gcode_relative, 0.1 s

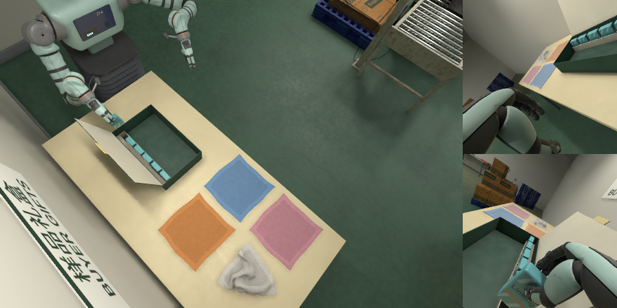R 519 -221 195, 22 24 -95, 97 -16 18, 20, tips 13 23 104, 18 55 105, 3 55 105. L 496 244 202, 17 -4 -99, -95 25 -17, 43, tips 13 -11 104, 18 -67 105, 3 -67 105. Base. Camera 1297 -317 1257, -25 33 -91, 68 73 7

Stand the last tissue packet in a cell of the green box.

T1 G91 G1 X2.9 Y1.4 Z0.1 A0.1 B0.2 C-3.4 S4.9
T2 G91 G1 X0.0 Y0.0 Z0.0 A0.0 B0.0 C0.0 S43.4
